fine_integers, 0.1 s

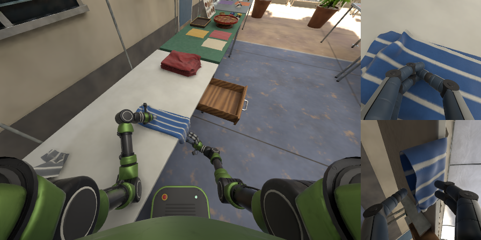R 518 -51 680, 44 69 57, -25 -51 82, 55, tips 0 -37 146, 12 35 147, -12 35 146. L 604 201 803, 64 -6 -77, -10 -99 0, 0, tips 0 -1 140, 12 -1 145, -12 1 145. Base. Head 0 55. Camera 105 0 1473, 57 0 -82, 0 -100 0
51803,-5103,68010,3984,12219,23690,5485,0,-3661,14576,1152,3519,14668,-1151,3550,14638,60387,20090,80334,29174,-1489,10596,0,0,-64,14001,1152,-128,14504,-1151,72,14493,0,0,0,-1,9596

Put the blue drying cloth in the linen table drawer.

52143,-4258,69357,3846,12016,23859,5512,0,-3646,14574,1152,3502,14663,-1151,3491,14633,60370,20093,80346,29169,-1491,10599,32,0,332,14189,1151,-381,14550,-1151,-185,14590,-22,-4,-2,-7,9569
